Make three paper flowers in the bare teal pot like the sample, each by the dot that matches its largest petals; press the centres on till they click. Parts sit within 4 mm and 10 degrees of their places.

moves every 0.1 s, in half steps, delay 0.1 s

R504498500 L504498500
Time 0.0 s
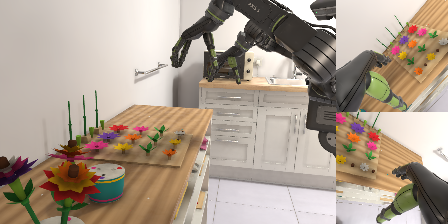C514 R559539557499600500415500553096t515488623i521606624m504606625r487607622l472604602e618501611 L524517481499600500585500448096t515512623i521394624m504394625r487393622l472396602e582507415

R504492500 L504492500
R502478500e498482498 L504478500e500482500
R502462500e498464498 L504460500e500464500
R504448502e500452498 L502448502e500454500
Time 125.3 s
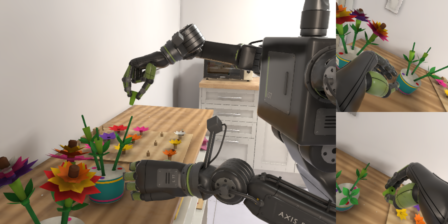C514 R479537468469594485406473520008t514533625i524556626m506557625r489542556l478542551e518506546 L488570409466540585594517530011t515466624i521440625m504440625r488440622l472438609e593574340

R519500440498494504500
R508508463498496504500
R502512480
R501508492t502509497i498494497m500497499
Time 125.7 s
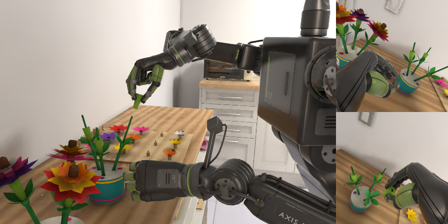C514 R482537453467593483406470516008t514533625i524556626m506557625r489542556l478542551e512505534 L488570409466540585594517530011t515466624i521440625m504440625r488440622l472438609e593574340

hold
hold
hold
R500502502504502502500e501484494
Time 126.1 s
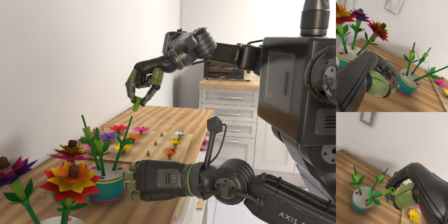C514 R482538452467593483406469516008t515533624i524556625m506558625r489542556l478542551e511506532 L488570409466540585594517530011t515466624i521440625m504440625r488440622l472438609e593574340

R496506502508504503500e500476486
R496504500508502501500
R498504500e501486494
R500506502500500500500e502490500
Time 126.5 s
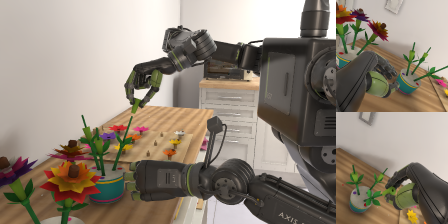C514 R481539452465593487407468516008t515533624i524556625m506558625r489542556l478542551e511503530 L488570409466540585594517530011t515466624i521440625m504440625r488440622l472438609e593574340

R500504502
R500504502
R500506500
R498510500
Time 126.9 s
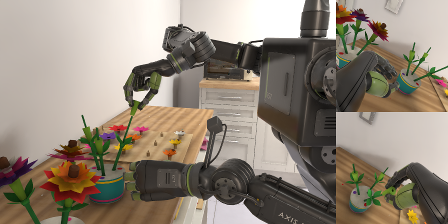C514 R481541452466593487407468516008t515533624i524556625m506558625r489542556l478542551e511502530 L488570409466540585594517530011t515466624i521440625m504440625r488440622l472438609e593574340

R496514500
R494522497
R490530497
R487542494
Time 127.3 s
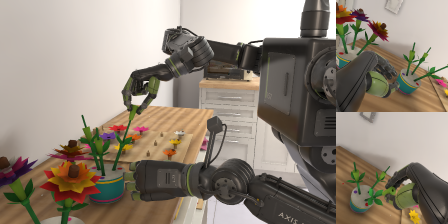C514 R480544451465593487407468516008t515533624i524556625m506558625r489542556l478542551e511504530 L488570409466540585594517530011t515466624i521440625m504440625r488440622l472438609e593574340

R485548492
R487544492
R490532497
R494522499
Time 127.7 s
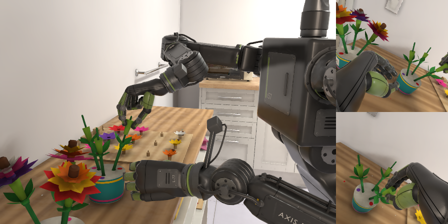C514 R476554449466593487407468516008t515533624i524556625m506558625r489542556l478542551e509509528 L488570409466540585594517530011t515466624i521440625m504440625r488440622l472438609e593574340

R498514500
R500506500
hold
hold
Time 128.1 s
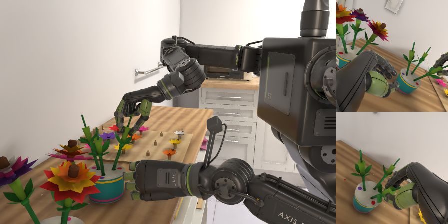C514 R475558449465593487407468516008t515533624i524556625m506558625r489542556l478542551e509511527 L488570409466540585594517530011t515466624i521440625m504440625r488440622l472438609e593574340

hold
Rt501505499i499497499m500498499
Rt500501500i500499500m500499500
Rt500498500i500502500m500502500
Rt500496500i500504500m500505500
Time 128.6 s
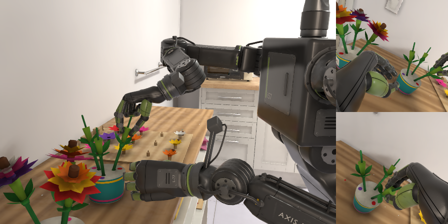C514 R475558449465593487407468516010t514532625i524557626m506558626r489542556l478542551e509511527 L488570409466540585594517530011t515466624i521440625m504440625r488440622l472438609e593574340

Rt500490500i500513500m500512500r500499502l500499501
Rt501488500i500516500m500514500r501497503l501497503
Rt501493500i500511500m500510500r500498506l500499504
Rm500504500r500499504l501499503
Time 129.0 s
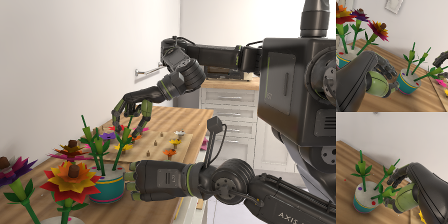C514 R475558449465593487407468516034t515522625i524571626m506571625r490540559l478540553e509511527 L488570409466540585594517530011t515466624i521440625m504440625r488440622l472438609e593574340

Rr500500503l500501504
Rr500500502l501499504
R504492502r500500502l501499504
R507480505r500500502
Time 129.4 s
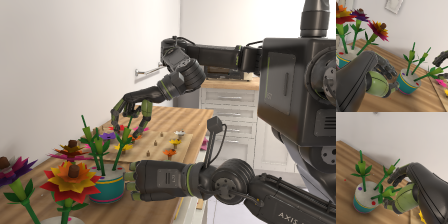C514 R475558449465593487407468516037t515521625i524573626m506573625r490540563l478539558e509511527 L488570409466540585594517530011t515466624i521440625m504440625r488440622l472438609e593574340

R513466508r500500502
R517456510r500500502
R519454510
R517458510
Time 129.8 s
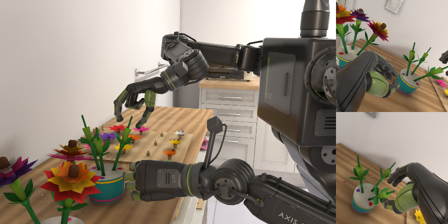C514 R477550450465593487407467516037t515521625i524573626m506573625r490540566l479539560e510508528 L488570409466540585594517530011t515466624i521440625m504440625r488440622l472438609e593574340

R511472507
R506486505
hold
hold
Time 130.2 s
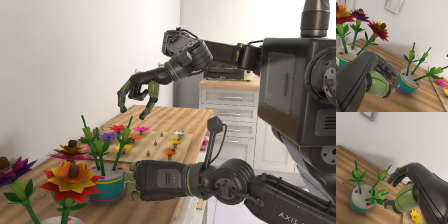C514 R479546451465593487407468516037t515521625i524573626m506573625r490540566l479539560e511504529 L488570409466540585594517530011t515466624i521440625m504440625r488440622l472438609e593574340

hold
Rt500499500i500502500m500499500
Rt499492501i498510502m499490494
Rt500480501i496521501m499478479
Rt500472499i494526499m500473461
Rt500475497i494522496m501483458
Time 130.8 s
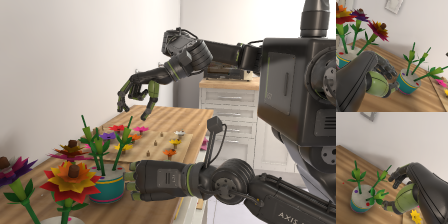C514 R479546451465593487407468516045t515512626i522584627m505561617r490540566l479539560e511504529 L488570409466540585594517530011t515466624i521440625m504440625r488440622l472438609e593574340

Rt500485497i495512497m501494473
Rm501498491
Rm500500497
hold
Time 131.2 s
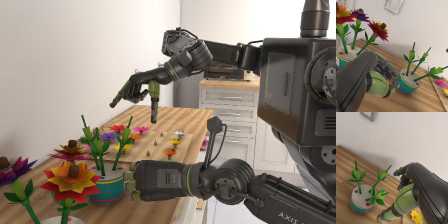C514 R479546451465593487407468516071t515488623i515605624m506543576r490540566l479539560e511504529 L488570409466540585594517530011t515466624i521440625m504440625r488440622l472438609e593574340

R499494510500504500500t500510502i500491502
R492488521498510498500i500490502
R480490538499518494500i500492501
R469502557497526492500
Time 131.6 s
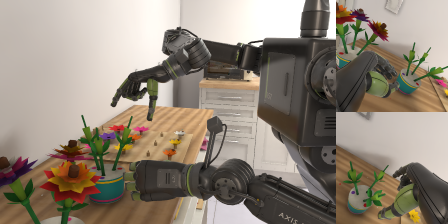C514 R477544454466593488407469521059t515496625i515597626m506544575r490540566l479539560e511504530 L488570409466540585594517530011t515466624i521440625m504440625r488440622l472438609e593574340

R462514572497532492500t500506501i500494501m500500497r500501498l500501498
R457524578497534490500t501500500i500498500m500500499r500501500l500501500
R457528578497536490500t500504501i500494501m500500499r500500499l500500499
R457532576497536490500t500498500i500501500m500500501r500500501l500499501
